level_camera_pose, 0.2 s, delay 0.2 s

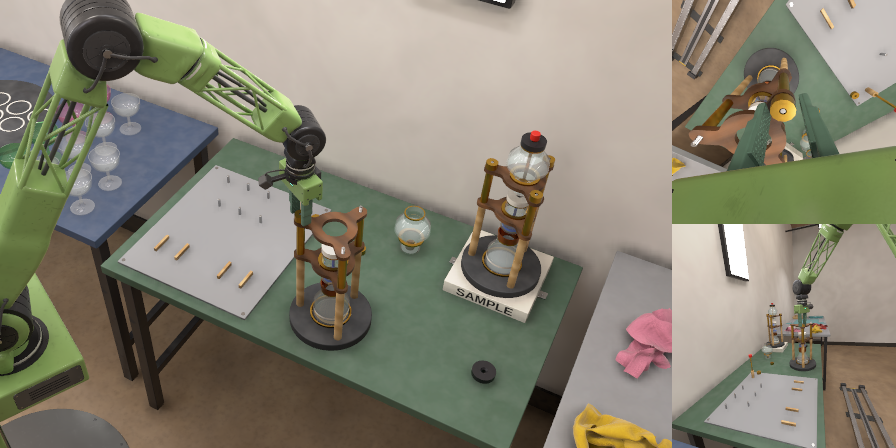R -37 1237 1302, 1 100 0, -54 1 84, 38. Base. Camera 1556, 2 69 72, 100 -4 0
R491809576501600500446501584038 B500500500

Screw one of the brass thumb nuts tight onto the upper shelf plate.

R491809575501600500416501554038
